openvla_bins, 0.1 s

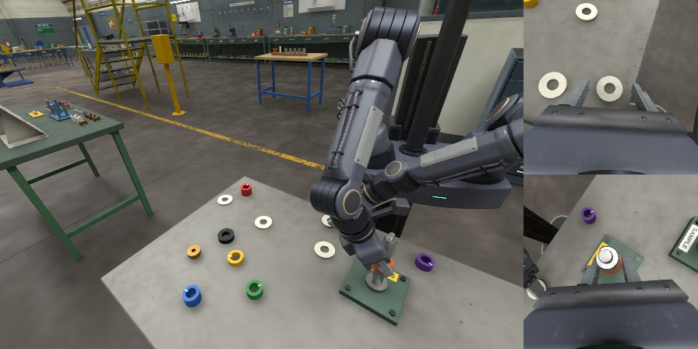R 265 191 520, 60 67 43, -2 55 -83, 39. L 229 120 738, -57 52 64, 38 -53 76, 79. Base. Camera 561, -6 -83 -55

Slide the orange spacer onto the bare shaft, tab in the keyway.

129 137 134 128 128 128 71 128 128 128 128 128 128 183 128 128 128
